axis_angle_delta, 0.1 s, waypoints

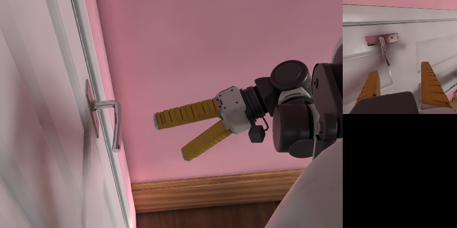R 456 -160 1004, 56 73 -39, -24 -31 -92, 111. Camera 102 225 1751, 41 -46 -78, -76 -64 -2

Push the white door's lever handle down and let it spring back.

position: -3.4 -3.3 0.4; rotation: -0.14 0.27 0.95 0.9
